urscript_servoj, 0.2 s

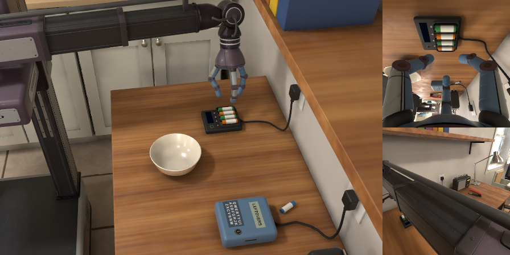R joints -95 186 179 -18 -92 35, 56 802 125, 31 0 -95, 48 87 15, 56, tips 0 -36 146, 31 18 147, -31 18 147. Torso joints 639. Camera 1065 525 976, -71 11 -69, 15 99 0
servoj([-1.6587, 0.186, 0.179, -0.3139, -1.6005, 0.6064])
rq_move(155)
set_thumb([0.000, -0.036, 0.146])
set_index([0.031, 0.018, 0.147])
set_middle([-0.031, 0.018, 0.147])
set_torso([0.639])

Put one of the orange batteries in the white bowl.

rq_move(154)
set_thumb([0.000, -0.036, 0.147])
set_index([0.031, 0.019, 0.147])
set_middle([-0.031, 0.019, 0.147])
set_torso([0.636])
